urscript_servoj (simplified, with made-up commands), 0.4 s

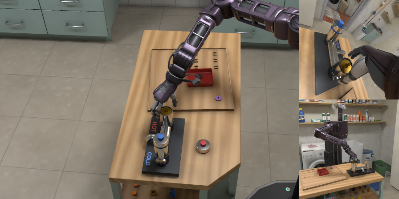R joints 80 71 -103 104 62 -35 30, 500 -289 120, 0 0 -100, 96 29 0, 72, tips 13 -3 105, 20 81 106, 5 82 105, -9 34 52, -18 32 48. Torso joints 763. Base. Camera 885 755 1319, -21 -67 -72, -93 35 -6
servoj([1.3966, 1.2316, -1.7943, 1.8076, 1.0865, -0.6137, 0.5302])
rq_move(28)
set_thumb([0.013, -0.003, 0.105])
set_index([0.020, 0.081, 0.106])
set_middle([0.005, 0.082, 0.105])
set_ring([-0.009, 0.034, 0.052])
set_little([-0.018, 0.032, 0.048])
set_torso([0.763])
set_base([0.000, 0.000, 0.0000])

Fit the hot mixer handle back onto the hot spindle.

servoj([1.4752, 1.2764, -1.7579, 1.9247, 1.2049, -0.7054, 0.3986])
rq_move(26)
set_ring([-0.009, 0.034, 0.055])
set_little([-0.018, 0.032, 0.049])
set_base([0.000, 0.000, 0.0003])
